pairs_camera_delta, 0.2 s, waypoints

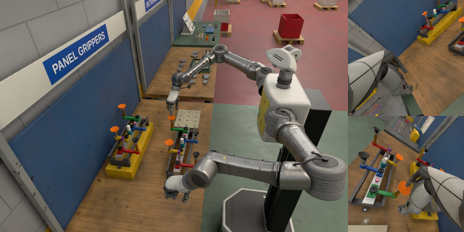R 2 -33 1610, 5 81 59, -49 53 -69, 41, tips 12 11 134, 16 90 135, 7 47 80, -11 44 71. L 13 325 920, 5 81 58, 92 18 -34, 26, tips 14 -21 134, 16 -80 136, 7 -47 80, -11 -44 71. Base. Camera 1134, -5 -81 -58

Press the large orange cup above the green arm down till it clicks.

R: position x=+46 y=-36 z=-58 rotation rx=-0.3 ry=-0.6 rz=+0.0 grip=+1 thumb thumb_x=+0 thumb_y=+0 thumb_z=+0 index index_x=+0 index_y=+0 index_z=+0 middle middle_x=+0 middle_y=+0 middle_z=+0 ring ring_x=+0 ring_y=+0 ring_z=+0 | L: position x=+1 y=+0 z=+0 grip=+1 thumb thumb_x=+0 thumb_y=+0 thumb_z=+0 index index_x=-1 index_y=+0 index_z=+0 middle middle_x=+0 middle_y=+0 middle_z=+0 ring ring_x=+0 ring_y=+0 ring_z=+0 | base forward=+1 left=+0 turn_left=+0.0
